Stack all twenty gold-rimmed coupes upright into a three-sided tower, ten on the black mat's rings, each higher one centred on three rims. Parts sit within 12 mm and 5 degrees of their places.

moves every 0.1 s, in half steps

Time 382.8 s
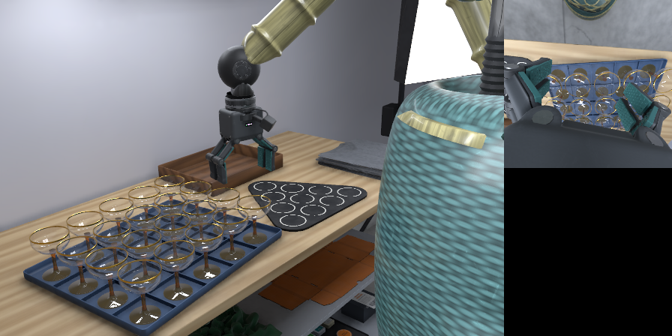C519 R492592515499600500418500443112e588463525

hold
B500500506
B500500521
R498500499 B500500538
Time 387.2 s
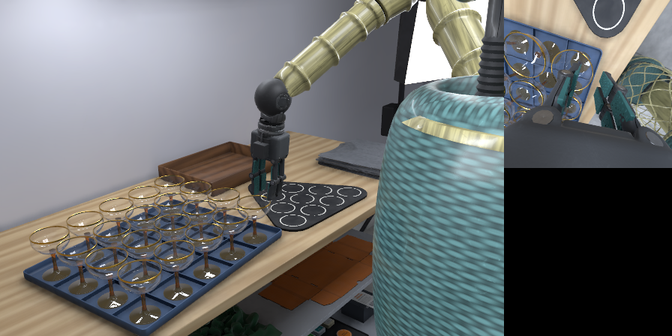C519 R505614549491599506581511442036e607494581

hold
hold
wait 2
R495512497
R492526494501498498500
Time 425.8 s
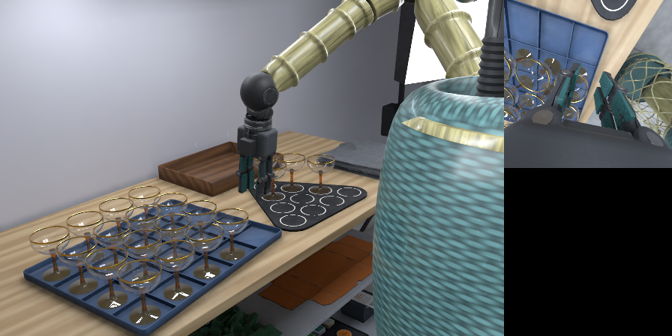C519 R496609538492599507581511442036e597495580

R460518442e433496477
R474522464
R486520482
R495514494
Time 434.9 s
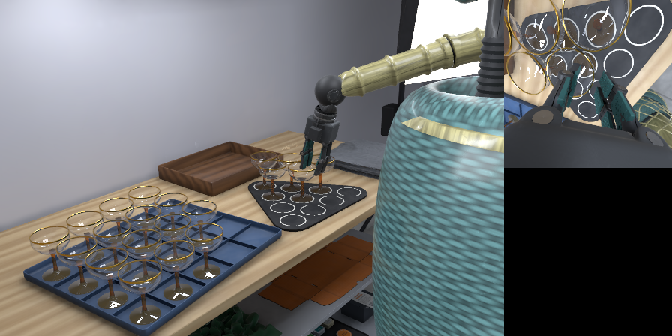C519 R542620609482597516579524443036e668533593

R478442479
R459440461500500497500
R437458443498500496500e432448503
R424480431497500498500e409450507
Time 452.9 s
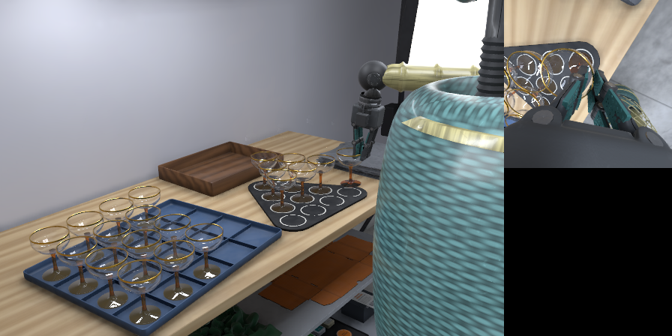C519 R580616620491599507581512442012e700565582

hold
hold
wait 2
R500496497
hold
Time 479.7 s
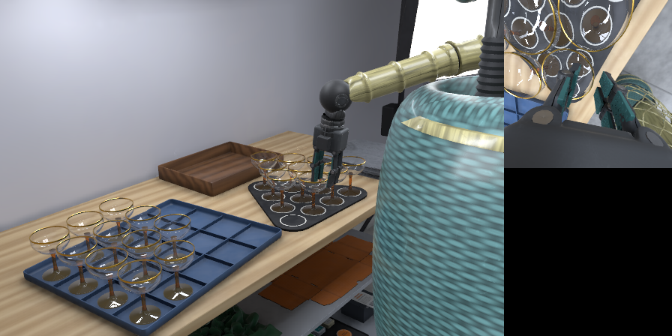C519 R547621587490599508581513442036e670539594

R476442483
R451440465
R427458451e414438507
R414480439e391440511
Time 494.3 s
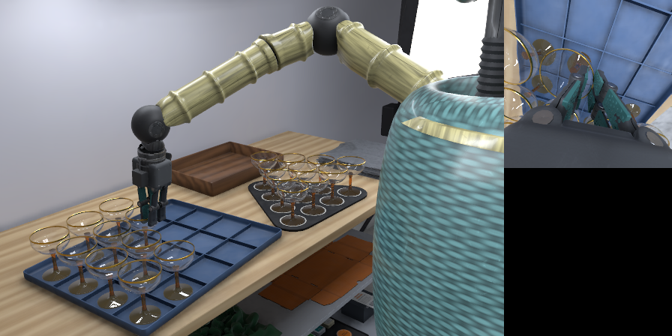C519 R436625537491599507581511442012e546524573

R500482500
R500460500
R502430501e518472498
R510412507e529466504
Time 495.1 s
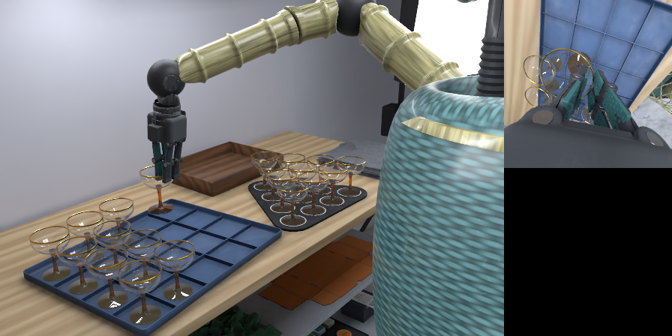C519 R447600549491599507581511442012e562513578

R575480580e590492542
R578480580e591496540
R578478580e594498537
R576480579e592502533
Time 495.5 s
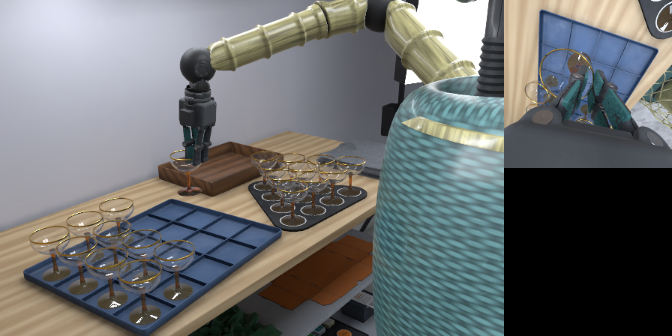C519 R464596566491599506581511442012e581512587

R575480580500500500500e591504530
R575480580e592506526
R577480582e590508522
R576480579e589510519
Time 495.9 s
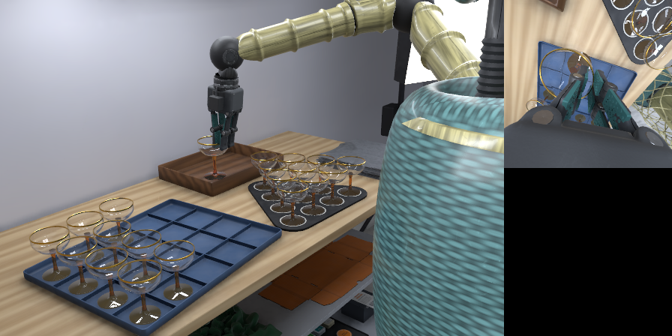C519 R480592584490599506581512442012e601514593

R575478580503500500500e588512518
R575480580
R576480579
R576480579500500500500e582518509
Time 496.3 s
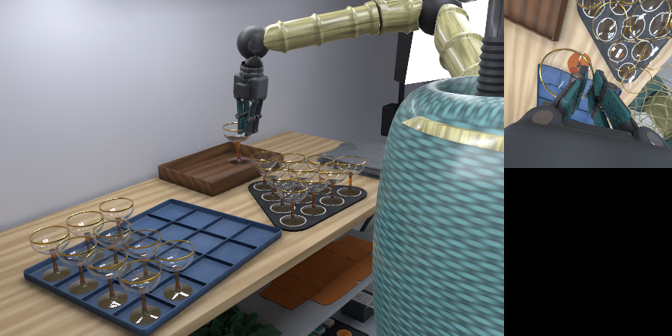C519 R497588601490599507581512442012e620516596

R574480579e577524508
R575480580e575524504
R575482580e572522502
R572488575503500500500e565522502
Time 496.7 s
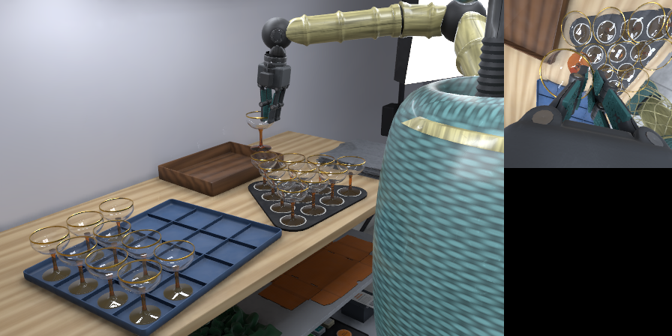C519 R513584619490599507581512442012e636522597

R561504566
R549520549
R528528530
R511526513
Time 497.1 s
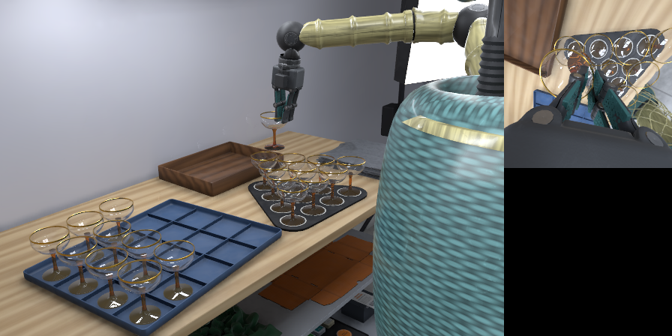C519 R522589628490599507581513442012e645526598

R502516501
hold
hold
hold
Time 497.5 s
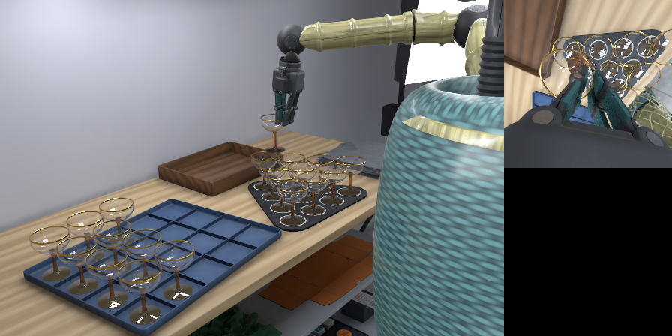C519 R523590628490599508581513442012e645527598

R500510497
R502522497
R502528497499500502500e504518505
R501526498e503520507
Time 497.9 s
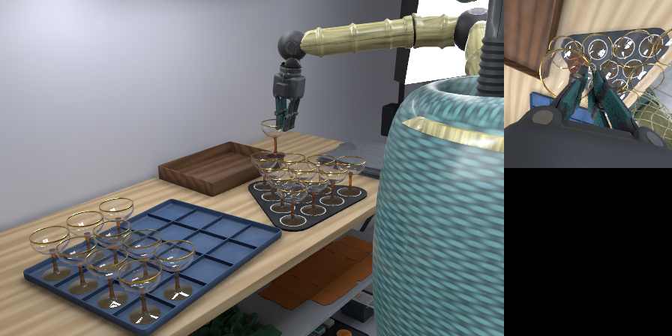C519 R523595628490599507581513442012e646529599

R501522498
R500514497500500500500
hold
hold
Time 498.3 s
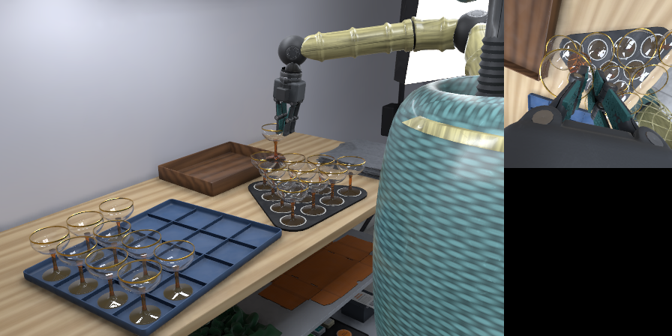C519 R523598628490599507581513442012e646530599

hold
R500502500500500500524
hold
hold
hold
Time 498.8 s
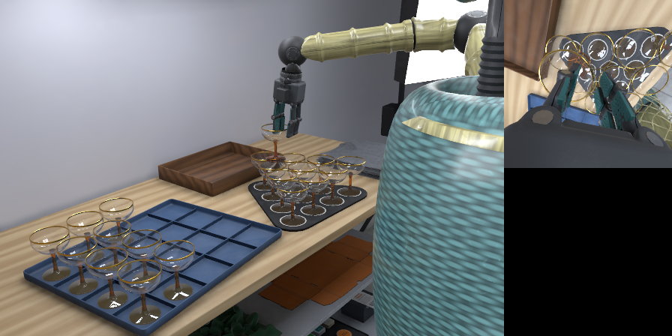C519 R523598628490599507581513442036e646530599

hold
hold
R498476499
R495454497
R480432486
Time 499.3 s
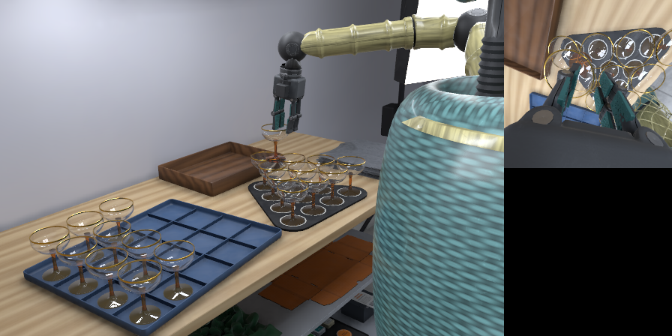C519 R523594628489599507581513442036e646528599

R462428471
R436456452e443468497
R417492441e426478501
R410516436498500499500e416480501
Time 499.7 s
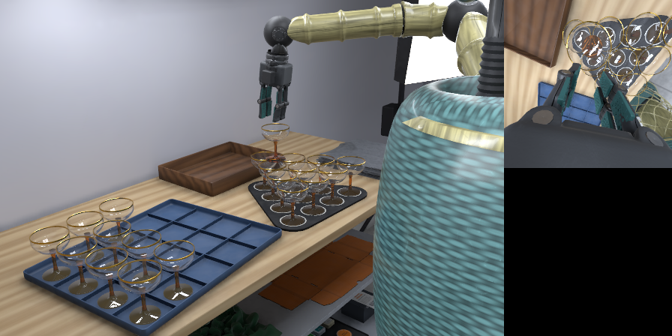C519 R510584619490599507581513442036e635522598

R410522436e415482499
R411522435500500500500e412484496
R411522435e411488494
R411522435e411490491
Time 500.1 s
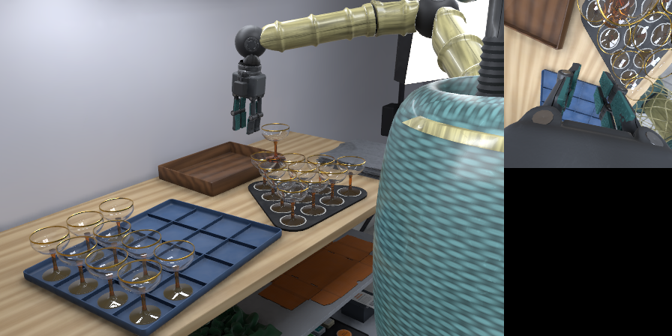C519 R491589605491599507581512442036e616518597

R411522435e409494490
R411522435e407496486
R410520436e407496483
R410522436e406500480
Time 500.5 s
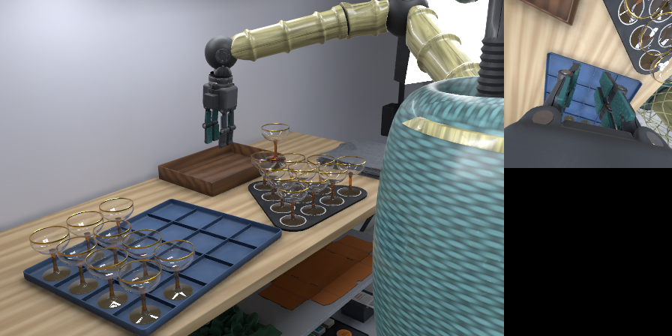C519 R472594591491599507581511442036e596517593

R410522436500500500500e407502476
R413524436e406506473
R411522435e407508468
R411522435e408510467
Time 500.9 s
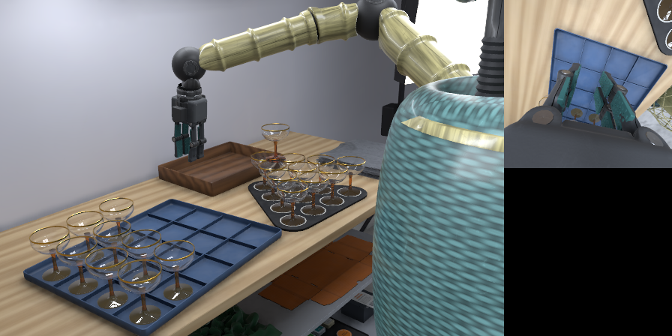C519 R453599578491599506581511442036e575517587

R410522436e409512462
R410520436e409516460
R413522436e411520456
R413524436e413522453
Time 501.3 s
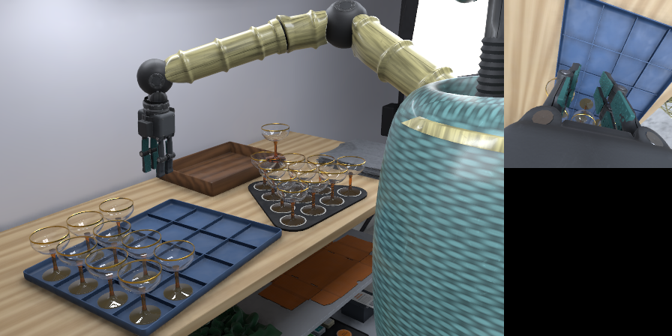C519 R434604564492599506581510442036e555521578

R417526441e416526453
R428530449e429526459
R443532459e443526467
R466530476
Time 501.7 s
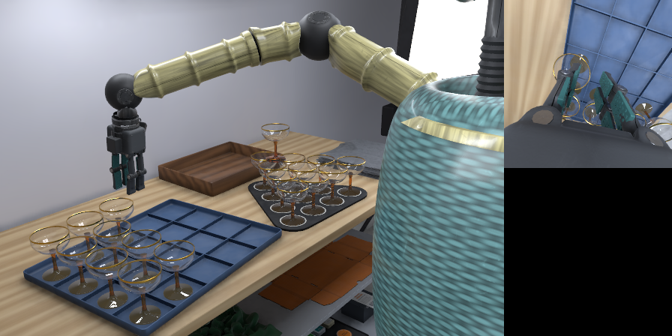C519 R418610553492599506581511442036e539527569

R484526488
R495516497
hold
hold
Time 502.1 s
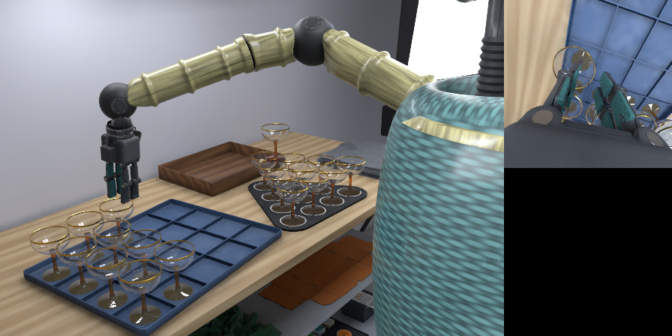C519 R416614551491599506581511442036e536529568

hold
R500512503
R500528503
R502540501
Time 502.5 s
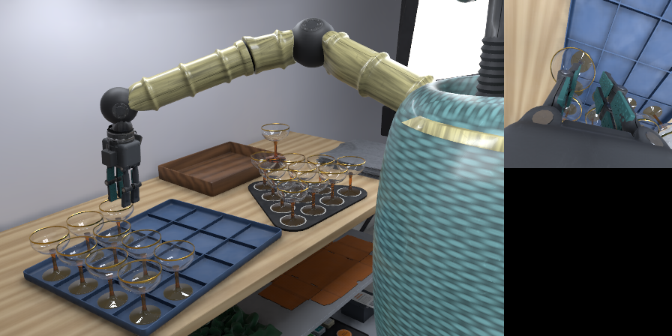C519 R416617551491599506581511442036e536530568

R500542500498500499500
R500534500e494524505
R500524500
R500512500
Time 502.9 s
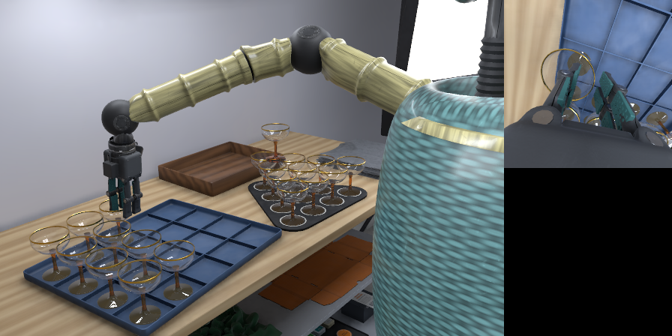C519 R416624552491599506581510442036e535534569

R501504498
R501500498
R500500500500500500464
hold
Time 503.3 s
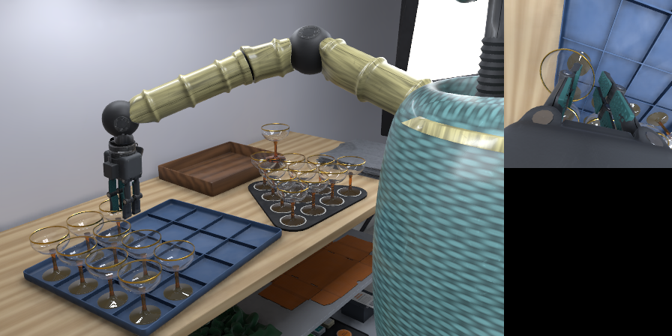C519 R416625551491599506581510442024e535534569

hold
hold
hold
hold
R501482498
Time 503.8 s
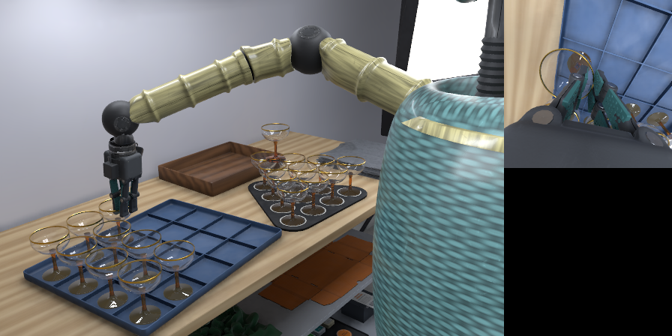C519 R416625551491599506581510442012e535534569

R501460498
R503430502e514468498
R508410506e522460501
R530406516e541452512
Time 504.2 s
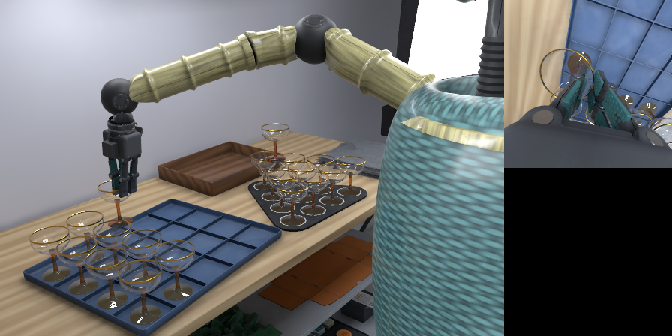C519 R417609552491599506581511442012e538528568

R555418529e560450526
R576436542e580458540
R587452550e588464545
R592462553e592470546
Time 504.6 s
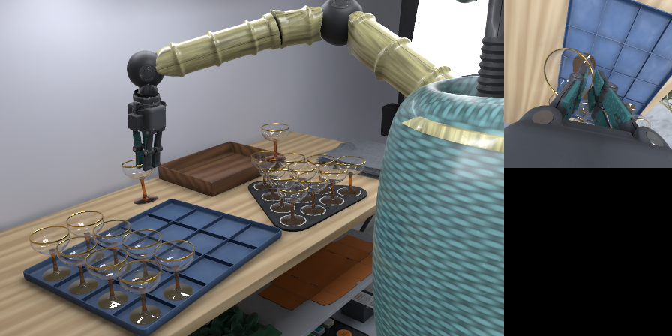C519 R434597561491599506581511442012e553518576

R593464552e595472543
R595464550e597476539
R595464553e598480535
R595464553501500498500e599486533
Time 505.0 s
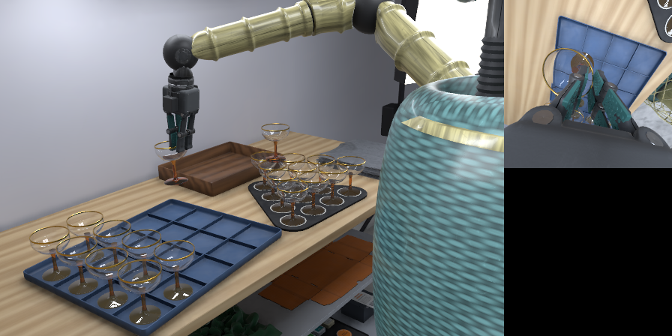C519 R454589572491599506581511442012e574513584

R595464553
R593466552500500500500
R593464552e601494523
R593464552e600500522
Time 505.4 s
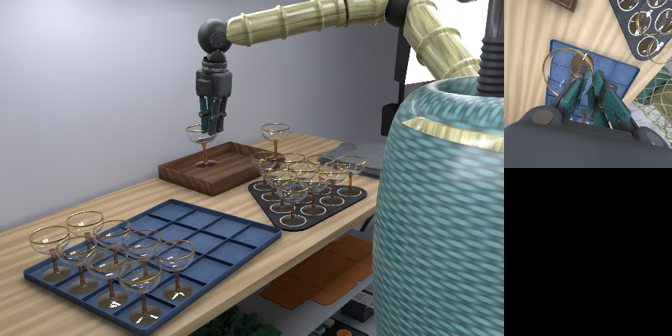C519 R474581583490599506581512442012e596510590

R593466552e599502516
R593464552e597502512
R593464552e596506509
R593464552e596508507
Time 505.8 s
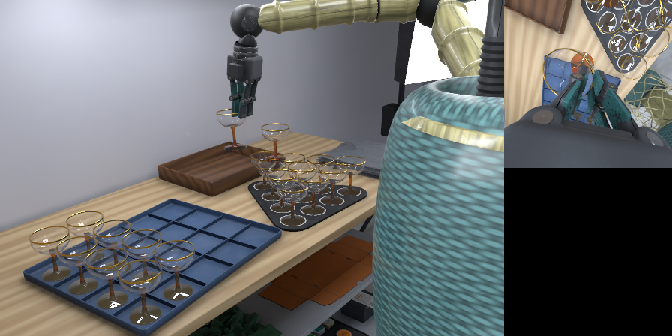C519 R491575593490599506581512442012e617511593

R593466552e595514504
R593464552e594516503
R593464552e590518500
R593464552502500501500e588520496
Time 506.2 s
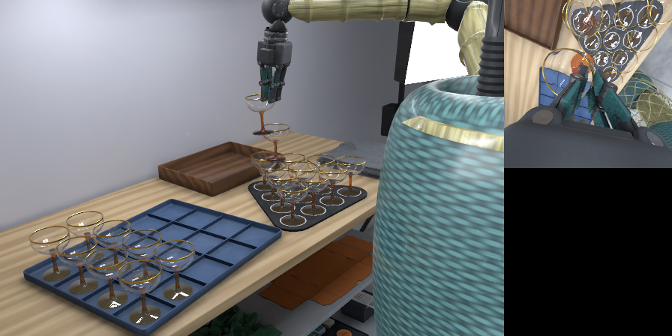C519 R514566606490599506581512442012e637515594

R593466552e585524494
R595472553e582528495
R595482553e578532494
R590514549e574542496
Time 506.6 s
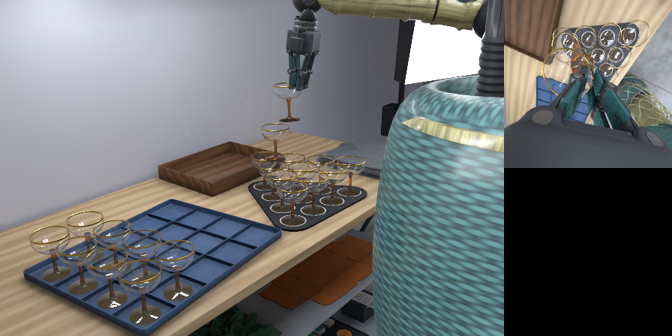C519 R534562617489599507581513442012e656521593

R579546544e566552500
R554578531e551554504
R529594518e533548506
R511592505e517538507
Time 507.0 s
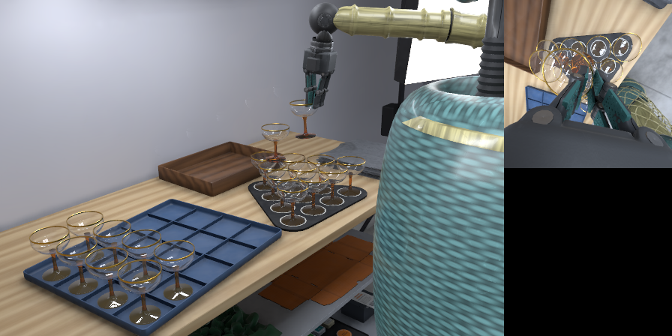C519 R544579623490599507581512442012e667532593

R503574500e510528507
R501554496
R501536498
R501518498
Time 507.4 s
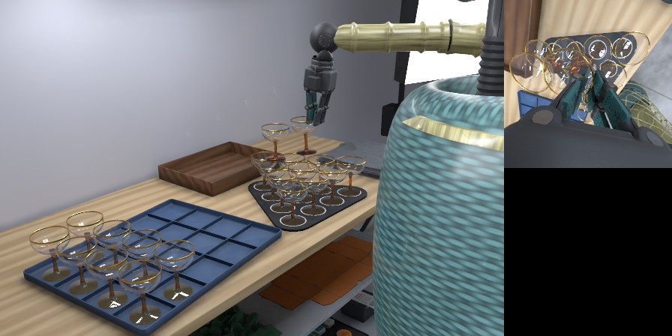C519 R545590623490599507581512442012e668536594

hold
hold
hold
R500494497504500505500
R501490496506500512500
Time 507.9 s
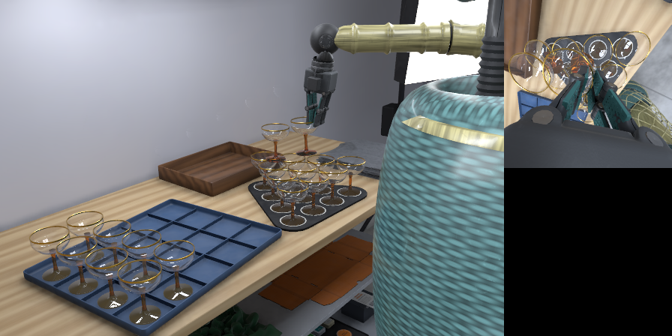C519 R545590623488599508580514442012e669537594

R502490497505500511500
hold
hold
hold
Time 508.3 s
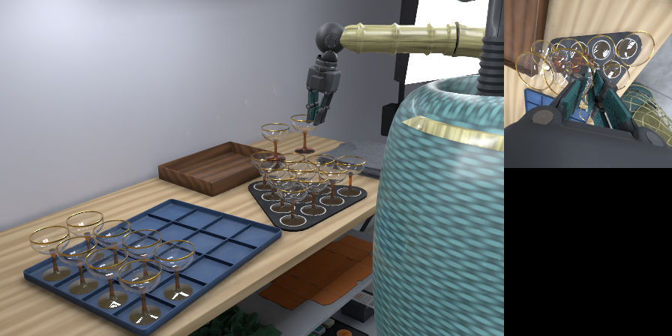C519 R545589623484598510580519443012e672538593

R501510496
R501524496503500500500
R500532497
R500530497
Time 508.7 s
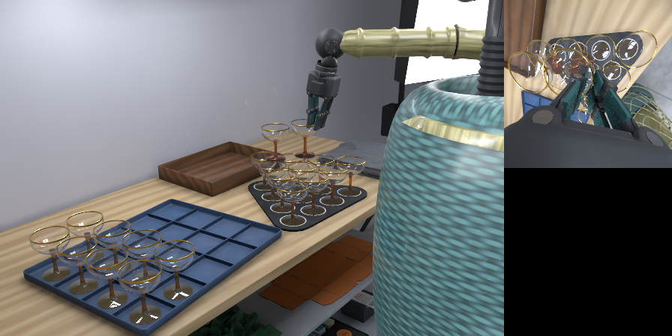C519 R545593622484598511580519443012e672539594

R500522497
R500514497
hold
hold
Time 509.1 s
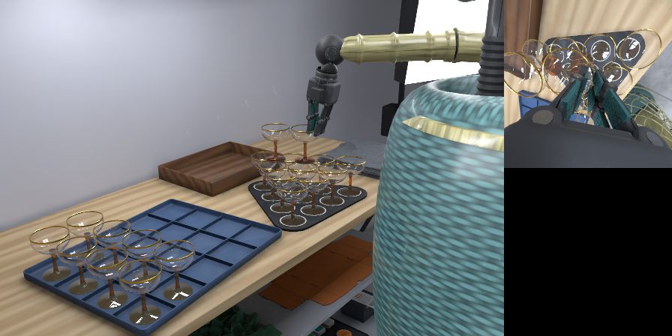C519 R545597622484598511580519443012e673540594

R498500499
hold
R498502499500500500524
hold
hold
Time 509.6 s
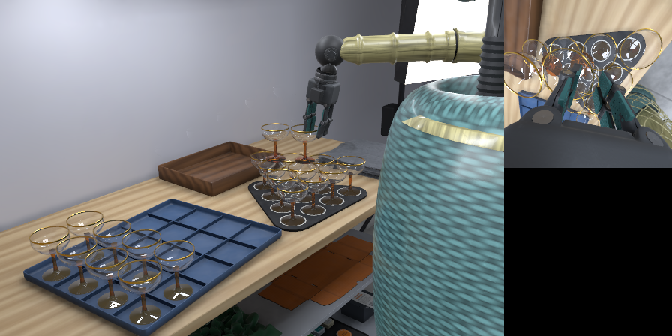C519 R545597622484598511580519443036e672540594

hold
hold
hold
R501476498
R496456495e496494499
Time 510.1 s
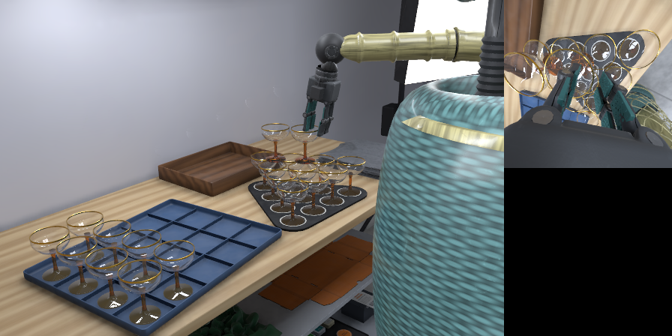C519 R545594622484598511580519443036e673540594

R481444472e486480500
R465450446
R451472424
R445498412500500497500
